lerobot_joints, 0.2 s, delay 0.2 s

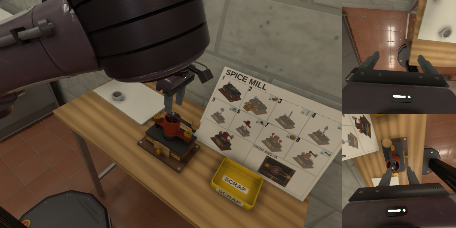R joints 140 58 -141 109 -76 20 42, 452 -339 233, 0 0 -100, -100 0 0, 42. L joints 124 53 -125 110 -77 16 143, 458 272 212, 0 0 -100, 0 -100 0, 110. Torso joints 814. Base. Camera 78 -595 625, 59 42 -69, 62 -78 7
{"right_j1.pos": 139.7, "right_j2.pos": 58.4, "right_j3.pos": -141.4, "right_j4.pos": 108.9, "right_j5.pos": -75.8, "right_j6.pos": 20.1, "right_j7.pos": 41.9, "right_grip.pos": 38, "left_j1.pos": 124.3, "left_j2.pos": 53.5, "left_j3.pos": -125.2, "left_j4.pos": 110.3, "left_j5.pos": -76.8, "left_j6.pos": 16.0, "left_j7.pos": 142.6, "left_grip.pos": 100, "t1.pos": 813.7, "forward.pos": 0.0, "left.pos": 0.0, "turn_left.pos": 0.0}

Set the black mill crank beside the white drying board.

{"right_j1.pos": 140.0, "right_j2.pos": 58.7, "right_j3.pos": -141.4, "right_j4.pos": 109.2, "right_j5.pos": -75.9, "right_j6.pos": 20.0, "right_j7.pos": 41.9, "right_grip.pos": 38, "left_j1.pos": 124.4, "left_j2.pos": 53.7, "left_j3.pos": -125.2, "left_j4.pos": 110.7, "left_j5.pos": -76.9, "left_j6.pos": 15.9, "left_j7.pos": 142.7, "left_grip.pos": 100, "t1.pos": 813.8, "forward.pos": 14.8, "left.pos": 1.9, "turn_left.pos": 2.2}
